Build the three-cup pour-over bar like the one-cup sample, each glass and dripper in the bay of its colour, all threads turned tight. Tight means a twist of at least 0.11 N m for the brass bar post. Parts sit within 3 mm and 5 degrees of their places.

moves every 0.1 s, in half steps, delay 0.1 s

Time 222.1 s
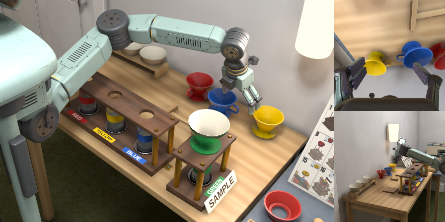C539 R572695504525595521435500576112e471646518

R598526509508462492500
R591528508509464494500
R581528507509468494500
R555524506507476494500
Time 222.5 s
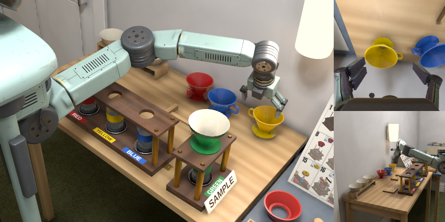C539 R594701506520592533415500553112e490650502

R535520505505486496500
hold
hold
hold
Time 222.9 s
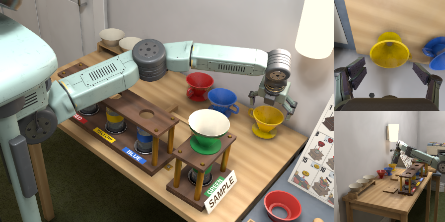C539 R600704506519591537411500546112e498655492

hold
R502496499502496499500
R502490499504492499500
R500484500506484498500
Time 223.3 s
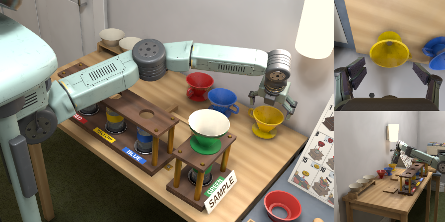C539 R600703506519590538410500544112e498654492

R498480501507478496500
R500484500507472496500
R500494500510470497500
R500510500510470499500
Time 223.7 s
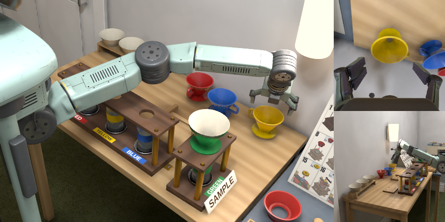C539 R600700506515588544405500532112e501654487

R498518501510474499500
R498520501508482498500
R498514501506488498500
R500508500
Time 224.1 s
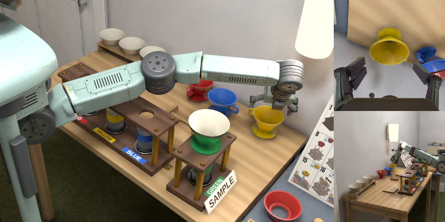C539 R600703506507585552401500514112e505657479

hold
hold
hold
R500506500500498500500
R500514500500494500500
